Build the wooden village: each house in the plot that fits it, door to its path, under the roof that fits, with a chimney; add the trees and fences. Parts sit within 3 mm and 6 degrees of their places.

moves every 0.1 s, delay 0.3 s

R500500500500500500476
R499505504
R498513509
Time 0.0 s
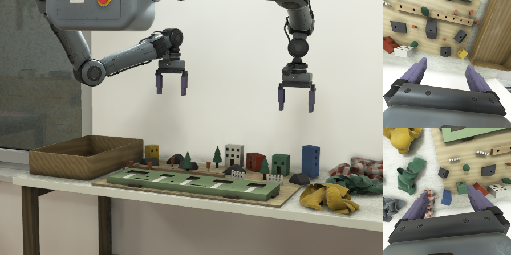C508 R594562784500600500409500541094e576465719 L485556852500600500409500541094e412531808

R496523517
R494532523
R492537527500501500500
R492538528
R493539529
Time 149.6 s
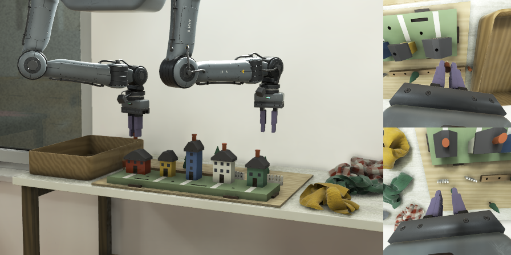C508 R569579771500600500404500529025e492526722 L454588800500600500424500564015e369524774

L501504499
hold
hold
hold
hold
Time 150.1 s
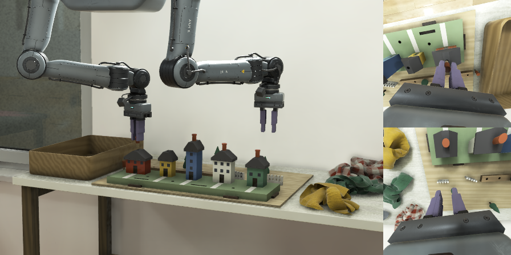C508 R569579771500600500404500529025e492526722 L456591792500600500428500569015e370524774

hold
L500503500501500500500
L500506501
L500509501501500500500
L500509500
L500505499
hold
L500500500
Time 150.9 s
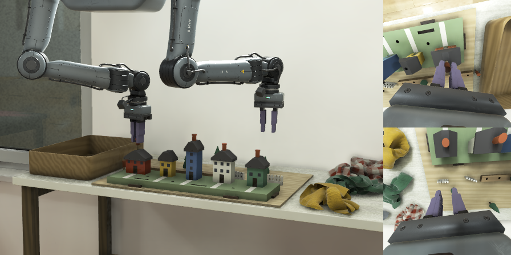C508 R569579771500600500404500529025e492526722 L456593792500600501428499569015e370524774

hold
hold
hold
L500504500
L500508500500500500510
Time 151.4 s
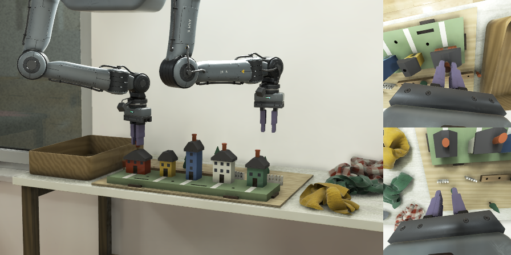C508 R569579771500600500404500529025e492526722 L456595792500600501428499569015e370524774

L500506500
L500502500
hold
hold
hold
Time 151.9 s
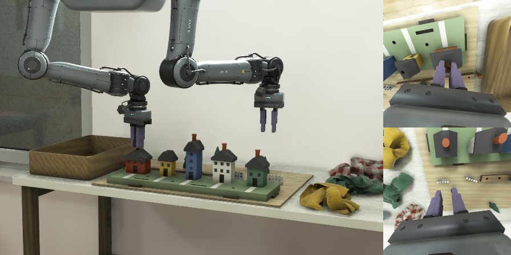C508 R569579771500600500404500529025e492526722 L456597792500600501428499569025e371524772

hold
hold
hold
hold
hold
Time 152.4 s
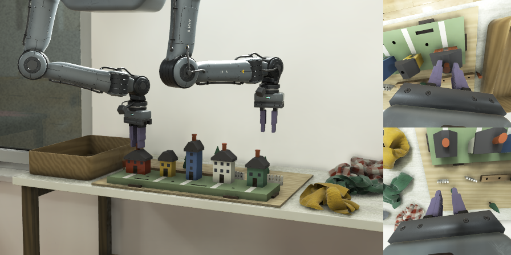C508 R569579771500600500404500529025e492526722 L456597792500600501428499569025e371524772

hold
hold
hold
L500490500500503500506
L499480502500506500500
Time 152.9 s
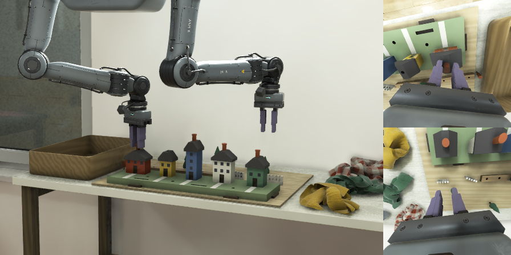C508 R569579771500600500404500529025e492526722 L456597792500600501428499569025e371524772

L496478510500511500500
L493482516500516500500
L491492521499517500500
L490502525499518500500
R500500500 L490510525500518500500
